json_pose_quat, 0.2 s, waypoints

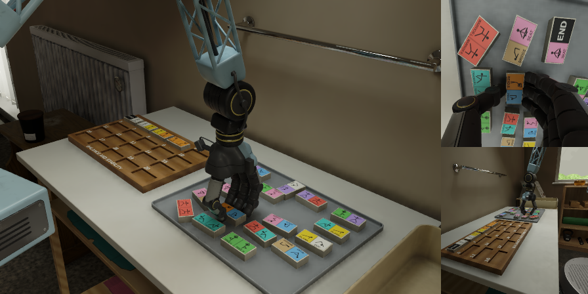R 586 -182 792, 3 -1 -100, 98 -21 3, 32, tips 0 -28 176, 30 27 178, 0 27 178, -30 27 178. Camera -145 -607 1365, 76 47 -44, 53 -85 1
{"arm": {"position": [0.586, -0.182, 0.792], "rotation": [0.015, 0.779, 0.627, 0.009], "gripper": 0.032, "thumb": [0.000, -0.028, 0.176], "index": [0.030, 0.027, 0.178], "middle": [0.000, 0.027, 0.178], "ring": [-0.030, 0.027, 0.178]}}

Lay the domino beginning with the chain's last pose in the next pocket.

{"arm": {"position": [0.586, -0.182, 0.804], "gripper": 0.016, "thumb": [0.000, -0.013, 0.171], "index": [0.030, 0.018, 0.175], "middle": [0.000, 0.019, 0.176], "ring": [-0.030, 0.018, 0.175]}}
